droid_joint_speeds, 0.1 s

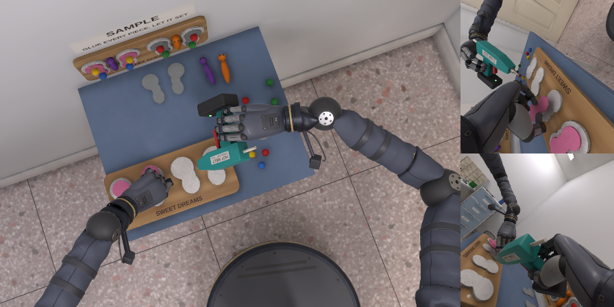R joints 63 22 -65 85 125 -39 -72, 539 118 944, 13 70 -70, -14 71 69, 22, tips 15 26 125, 21 64 125, 4 63 125, -13 61 122, -28 60 109. L joints 67 87 -86 120 94 -29 -65, 466 318 818, 50 11 -86, -20 98 0, 9, tips 18 -29 107, 18 -63 109, 7 -44 65, -10 -41 58, -21 -41 53. Torso joints 598. Base. Camera 318 136 2164, 14 -2 -99, -13 -99 0

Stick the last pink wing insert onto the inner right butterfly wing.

[0.00, 0.01, 0.00, 0.02, 0.00, 0.01, 0.01, 0.93, 0.000, 0.000, 0.000, 0.000, 0.000, 0.000, 0.000, 0.000, 0.000, 0.000, 0.000, 0.000, 0.000, 0.000, 0.000, -0.03, 0.04, -0.03, 0.05, -0.05, 0.05, 0.03, 1.00, 0.000, 0.000, 0.000, 0.000, 0.000, 0.000, 0.000, 0.000, 0.000, 0.000, 0.000, 0.000, 0.000, 0.000, 0.000, 0.000, 0.000, 0.000, 0.00]
